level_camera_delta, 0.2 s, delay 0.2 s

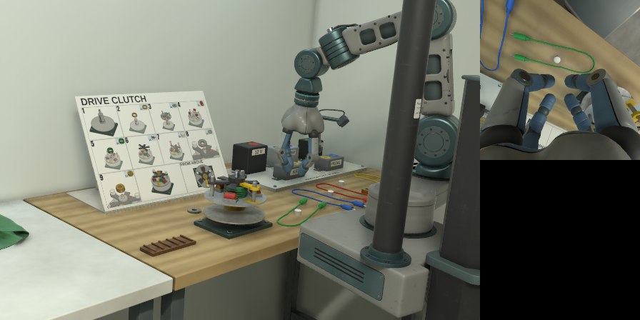R 167 362 1513, -5 99 9, -84 0 -54, 29, tips 0 -25 158, 24 0 157, 0 24 157, -24 0 157. Base. Camera 1315, 2 23 97, 100 -7 0

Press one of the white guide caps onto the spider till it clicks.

R516562512489522495501t500500500i501500500m500501500r499500500 B500500500
